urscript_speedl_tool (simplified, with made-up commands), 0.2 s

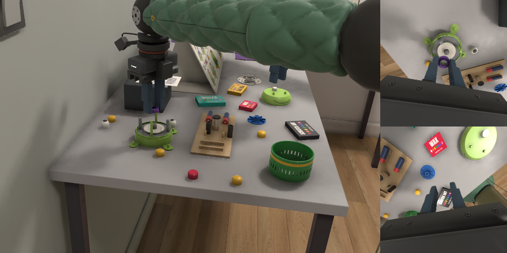R 247 355 1020, 0 100 0, 72 0 70, 28. L -68 383 861, 0 100 -1, 67 0 75, 23. Camera 474, 2 45 89, 100 -4 0

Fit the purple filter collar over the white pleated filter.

right: speedl(in_tool([0.000, 0.000, 0.000, 0.00, 0.00, 0.00]), a=5)
right: rq_move(190)
left: speedl(in_tool([0.023, 0.027, 0.079, 0.00, 0.00, 0.00]), a=5)
left: rq_move(255)
